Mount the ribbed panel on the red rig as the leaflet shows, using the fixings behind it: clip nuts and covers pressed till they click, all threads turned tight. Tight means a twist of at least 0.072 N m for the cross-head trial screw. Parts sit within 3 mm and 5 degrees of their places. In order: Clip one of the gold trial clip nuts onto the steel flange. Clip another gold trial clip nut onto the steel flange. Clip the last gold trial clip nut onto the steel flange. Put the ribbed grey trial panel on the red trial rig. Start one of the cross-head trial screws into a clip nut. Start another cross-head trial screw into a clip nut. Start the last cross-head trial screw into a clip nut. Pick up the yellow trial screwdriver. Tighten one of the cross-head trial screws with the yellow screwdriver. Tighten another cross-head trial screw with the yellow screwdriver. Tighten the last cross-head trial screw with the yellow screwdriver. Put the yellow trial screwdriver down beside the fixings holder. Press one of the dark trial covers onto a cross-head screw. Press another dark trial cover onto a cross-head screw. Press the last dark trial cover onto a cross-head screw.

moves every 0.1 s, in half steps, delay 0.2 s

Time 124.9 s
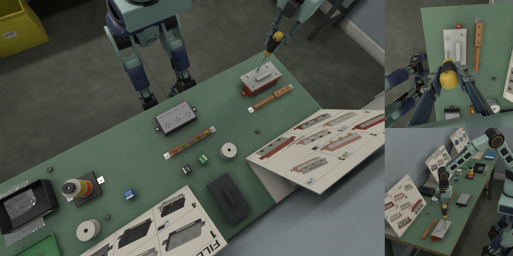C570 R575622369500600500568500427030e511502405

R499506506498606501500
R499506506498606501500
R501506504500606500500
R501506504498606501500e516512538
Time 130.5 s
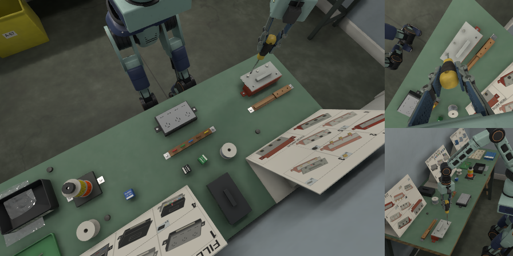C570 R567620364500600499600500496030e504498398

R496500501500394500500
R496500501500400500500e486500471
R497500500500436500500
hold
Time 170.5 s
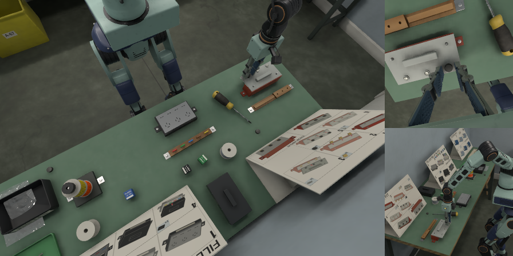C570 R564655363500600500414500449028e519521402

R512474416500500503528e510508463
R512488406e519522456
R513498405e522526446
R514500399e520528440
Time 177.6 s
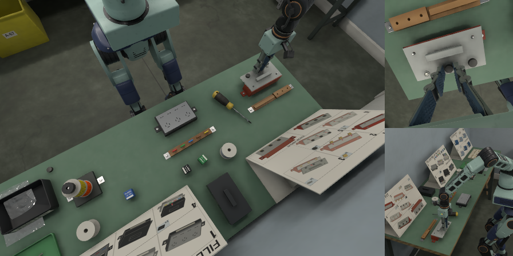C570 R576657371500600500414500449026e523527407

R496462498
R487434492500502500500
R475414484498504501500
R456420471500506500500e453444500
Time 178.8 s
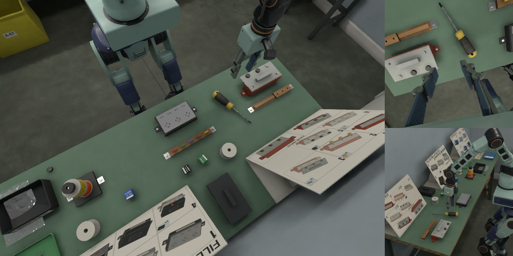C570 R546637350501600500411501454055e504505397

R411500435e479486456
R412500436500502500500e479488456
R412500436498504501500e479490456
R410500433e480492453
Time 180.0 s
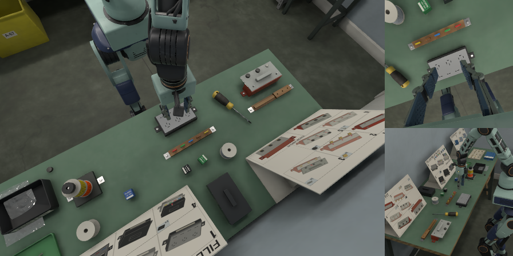C570 R487637308501600499408500460055e489499365

R399500459
R398500461498502501500
R397500463498504501500e467512452
R398500464e468514454
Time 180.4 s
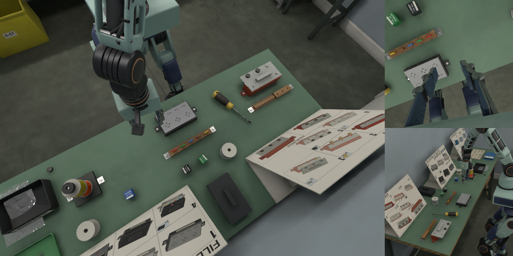C570 R465637298500600500408500462055e481501354

R396500465500502500500e462516453
R395500464500504500500
R396500465
R399500466498502501500
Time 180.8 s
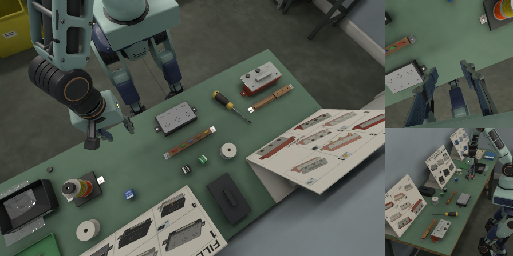C570 R442637290501600500407500463055e473504343

R395500464498504501500
R396500465
R395500464498502501500e452534456
R395500464498504501500
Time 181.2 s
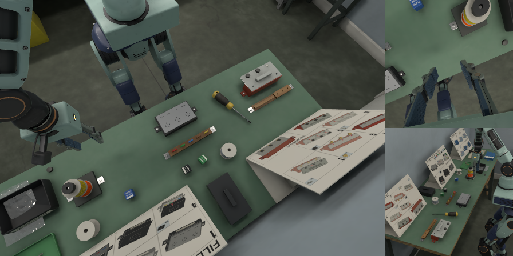C570 R422637283501600500406501466055e462509332

R395500464
R396502465498502501500
R399504466498504501500
R405522467
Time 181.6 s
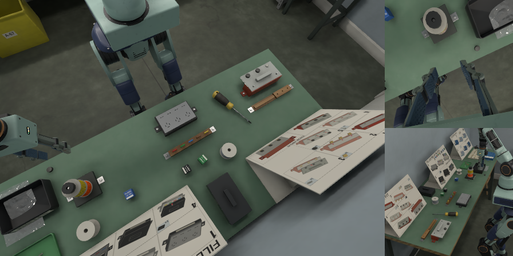C570 R396637274501600500405501468055e449517323

R424554472498504501500e450564463
R446578478
R471582484497504502500
R487560492497504502500
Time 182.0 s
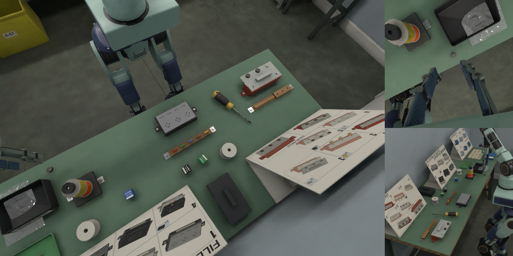C570 R376643268501600500404501470055e435529315

R499528498
hold
hold
hold
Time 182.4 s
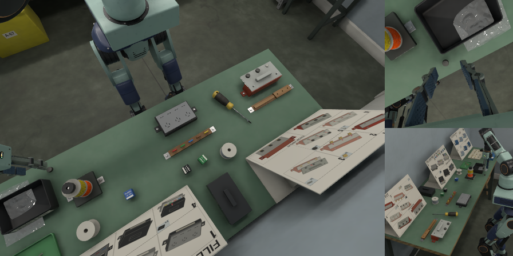C570 R372655265500600500404500472055e431538311

R507520502500500500474
R512542506
R512552506
R508550504
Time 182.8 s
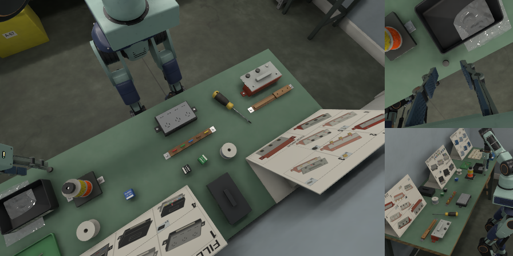C570 R372656266500600499404500472055e431538311

R504538502
R501528502
R500512500
hold
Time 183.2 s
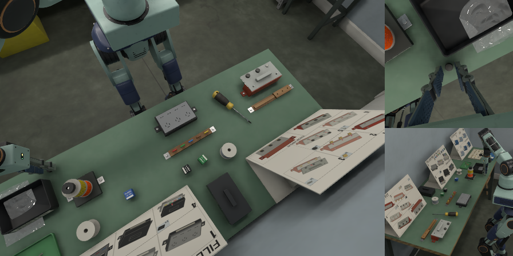C570 R374667267500600500404500472029e430543309

hold
R500500500500500500479
hold
hold
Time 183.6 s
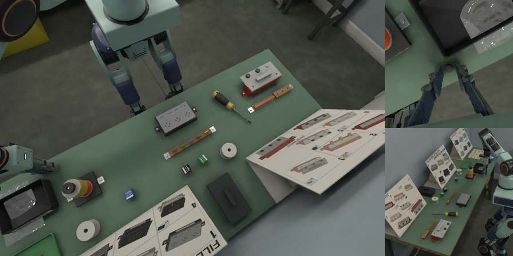C570 R374669267500600499404500472029e429544309

hold
hold
hold
hold
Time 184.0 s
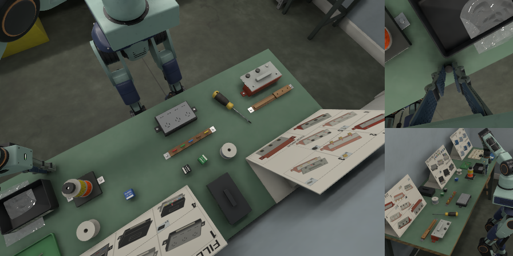C570 R374669267500600499404500472018e429544309

hold
R503474500
R504444502e520466510
R508416504500498500500
R513402508500496500500
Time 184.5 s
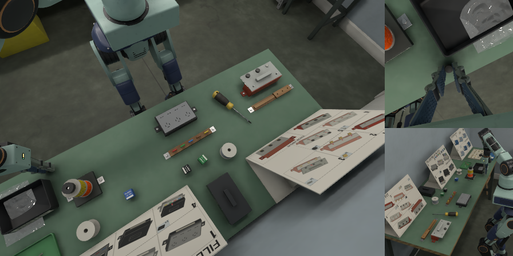C570 R374667267500600499404500472018e430543309

R523394510
R534406515503496500500
R561434522
R586466531502496499500e562450533
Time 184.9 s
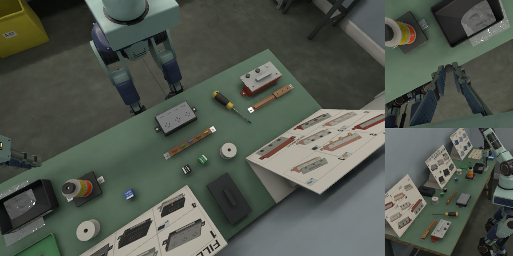C570 R377646268500600498404499471018e436529315

R598488534
R604498535502498499500
R605500536503498500500
R605500536502496499500
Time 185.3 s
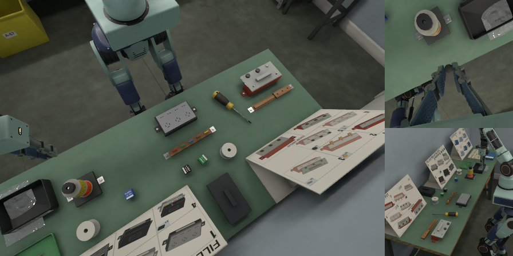C570 R394637274500600498405499468018e449516323

R605500536502496499500e556472541
R605502536e556476541
R604502535502498499500e551478542
R601500534502496499500
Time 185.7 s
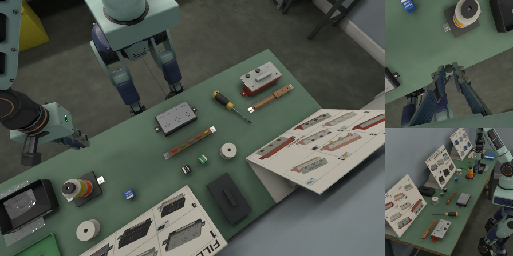C570 R420637283499600499406499466018e462508332

R602500536
R605500536502498499500
R605500536502498499500
R602500536502496499500e540490547
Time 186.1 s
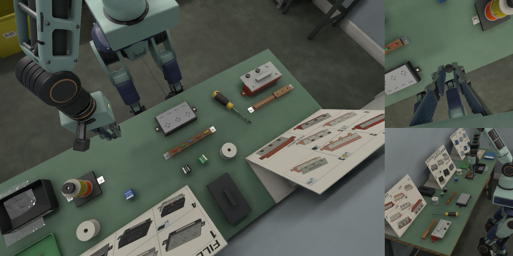C570 R443637291499600499407499464018e472503343

R602500536e540492547
R605500536502498499500e538494547
R605500536502496499500e536494545
R602500539e534496545
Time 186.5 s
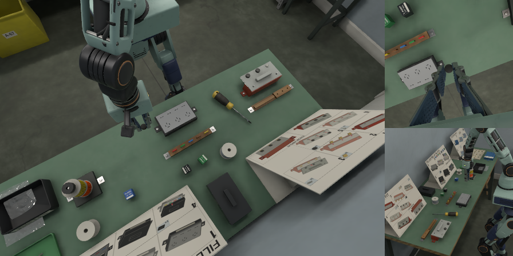C570 R462637297499600499407499462018e481501353

R597500542499498498500e529496546
R597500549499498498500e526498548
R594500555502496499500e523498548
R592500559e522500549
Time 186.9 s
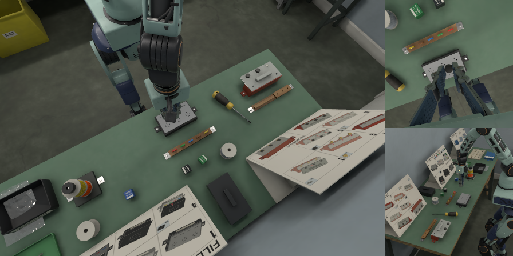C570 R488637307499600499408499460018e489500364

R590500563502498499500e520500550
R589500565500496497500e520502550
R588500564
R589500565502498499500
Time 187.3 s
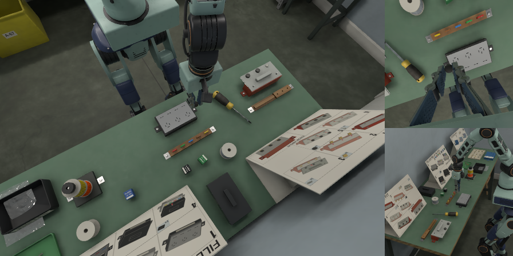C570 R506637318499600499409499459018e495500375

R586500565
R586500565502496499500
R588500567
R586500565e523520548
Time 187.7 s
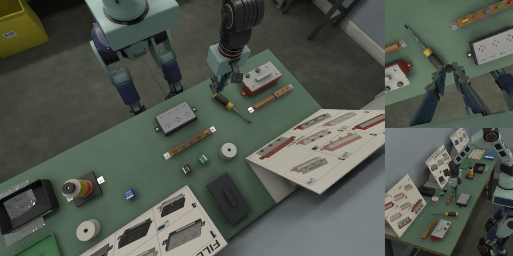C570 R527637334499600499410499457018e499501386

R588500564500496500500
R588500564
R586500565
R585500564500496497500
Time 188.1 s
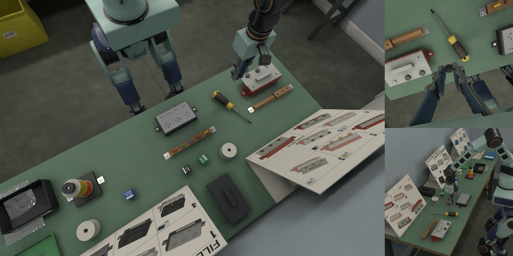C570 R547637349499600499411499454018e505506397

R588500564e525530536
R586502565e529536536
R586504565502498499500e528538531
R584508562502496499500
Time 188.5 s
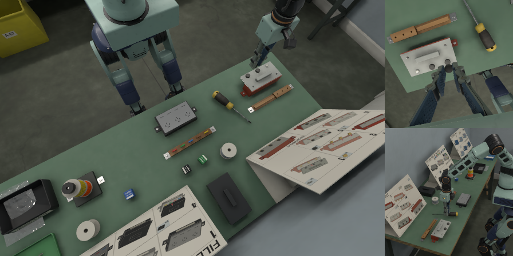C570 R566637363499600499412499453018e511512405

R574536555502496499500
R558564541500496497500
R540578523500496497500
R522572509500496497500
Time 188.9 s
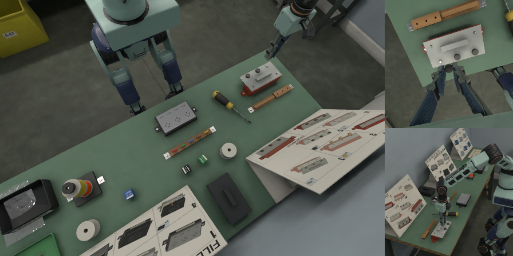C570 R584642376499600499413499451018e518523411

R507546502
hold
hold
hold
